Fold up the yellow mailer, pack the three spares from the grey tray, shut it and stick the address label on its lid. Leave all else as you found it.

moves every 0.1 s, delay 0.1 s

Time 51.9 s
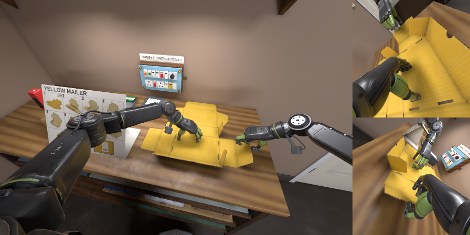C543 R577634341490599504406490533023t517521605i516575608m506544574r490540566l479539559e619569265 L513644359501600501400501505080t512500624i521405626m504406624r488403622l472403606e430579319 E512543

Rt502502500
hold
Rt501501501
R496501499
R502496498t501501501
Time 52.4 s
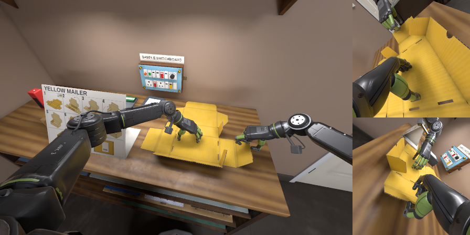C543 R577634342490599504406490534023t518521605i516575608m506544574r490540566l479539559e619569265 L513644359501600501400501505080t512500624i521405626m504406624r488403622l472403606e430579319 E512543

R510493496
R516506496t499499501e502501497
R516524496t498498500e498509501
R516533496e496514501 L494514496
R514531497
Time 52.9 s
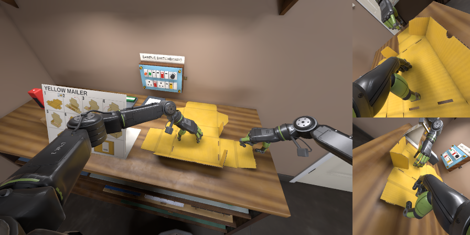C544 R583638340490599503406489533023t517521607i516575608m506544574r490540566l479539559e619570263 L513644359501600501400501505080t512500624i521404626m504406624r488403622l472403606e431579319 E512543

R505519499
R495507501
R488501502
R484498503
R484489503
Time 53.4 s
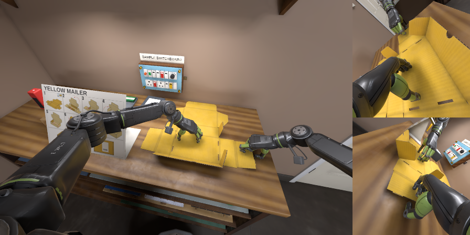C544 R584647339489599503406489533024t517520606i516574608m506544574r490540566l479539559e617575264 L513644359501600501400501505080t512500624i521404626m504406624r488403622l472403606e430579319 E512543

R486479503
R487475502
R485473502
R482471503e501485505
R479469504e500482507
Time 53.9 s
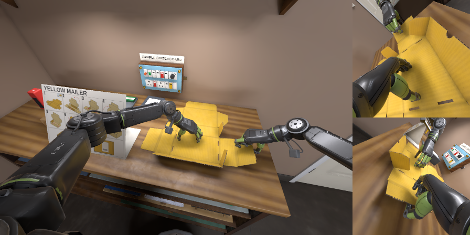C544 R577637341490599504406489533025t516519606i516575608m506544574r490540566l479539559e618571265 L513644359501600501400501505080t512500624i521405626m504406624r488403622l472403606e430579319 E512543

R474469505e498485508
R471470505
R468473506
R467478507
R466482507
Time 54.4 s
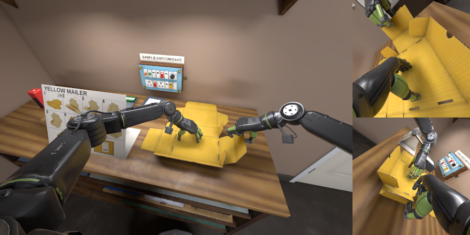C544 R563622344490599504406489533025t516519606i516575608m506544574r490540566l479539559e617563269 L513644359501600501400501505080t512500624i521405626m504406624r488403622l472403606e430579319 E512543

R466486506e489492516
R466492506e488493516
R467497506t500501500e486497517
R469504506e486501515
R476506505
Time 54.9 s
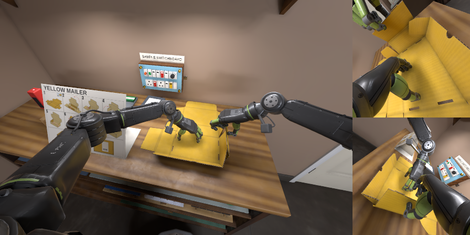C544 R547616347490599504406490533025t516519606i516575608m506544574r490540566l479539559e611559277 L513644359501600501400501505080t512500624i521405626m504406624r488403622l472403606e430579319 E512543

R498489498
R522469491500500500500
R540469488500500500500
R549481488e520492476
R554491489499500499500e518494476
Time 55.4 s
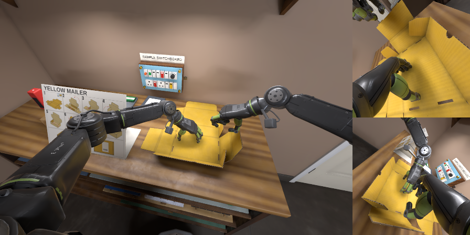C544 R549608345491599504406490533024t516520606i516575608m506544574r490540566l479539559e614556274 L513644358501600501400501505080t512500624i521404626m504406624r488403622l472403606e431579319 E512543

R553498489
R544501491t500499500
R531501494
R516500497
hold
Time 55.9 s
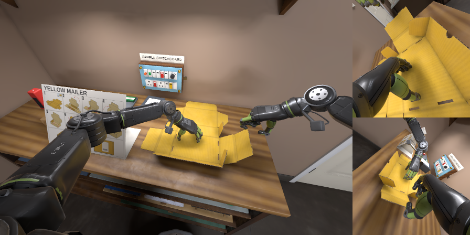C544 R575606340491600503406490533024t516520606i516575608m506544574r490540566l479539559e622556263 L513644359501600501400501505080t512500624i521405626m504406624r488403622l472403606e430579319 E512543

R499500500500500499500
hold
R496499498500502500500
R483497491504512502500
R469495482507523503500
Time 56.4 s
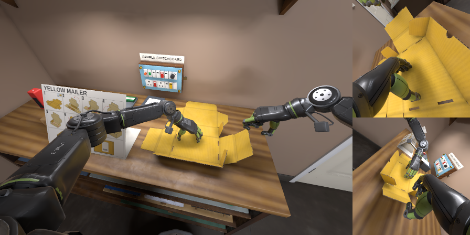C544 R576607340491600503407491535025t516519606i516575608m506544574r490540566l479539559e622556261 L513644359501600501400501505080t512500624i521405626m504406624r488403622l472403606e430579319 E512543

R467494480508524504500e513488469 Le501506498
R471496484507519505500e507487480
R476498487505516504500
R477500487504515503500
R477501487504514503500
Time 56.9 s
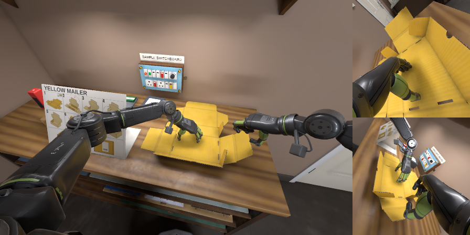C544 R561605332490598519427480565025t516519606i516575608m506544574r490540566l479539559e628551249 L513644359501600501400501505080t511500624i521404626m504406624r488403622l472403606e430579319 E512543

R478504488504513503500
R479507490504514503500e500522500 Le501506498
R480508490505515503500e498530503
R480508491505515503500e497530506
R477513490506518503500e490540514
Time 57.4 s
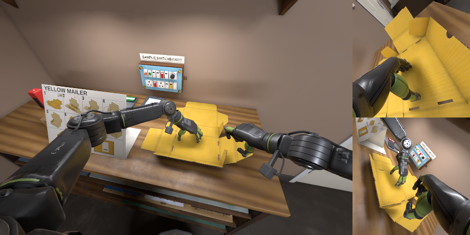C544 R550608326491595530448470580025t516519606i516575608m506544574r490540566l479539559e628559248 L513644359501600501400501505080t512500624i521404626m504406624r488403622l472403606e431579319 E512543

R473520489508523503500
R470525488509526505500
R467530487510530506500
R467533486510531505500
R471528488509526504500e440560519
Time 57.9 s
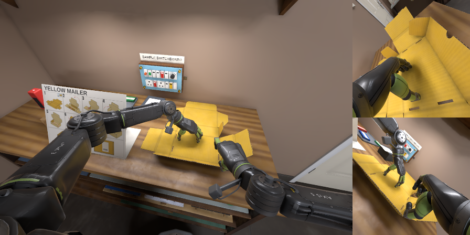C544 R536619321500589546489454588025t516519606i516575608m506544574r490540566l479539559e614588260 L513644359501600501400501505080t512500624i521405626m504406624r488403622l472403606e431579319 E512543

R479522493506519502500e454538511
R491520502503510500500e477518504
R499518510
R502516512
R502513510
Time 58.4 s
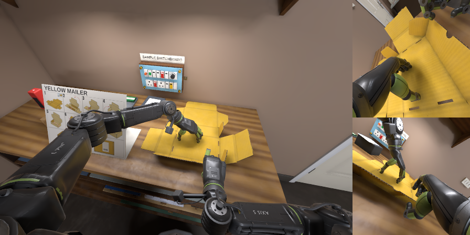C544 R529630319511584554517445582025t516519606i516575608m506544574r490540566l479539559e596607265 L514644359501600501400501505080t512500624i521404626m504406624r488403622l472403606e431579319 E512543

R502512509
R501511509
hold
hold
hold
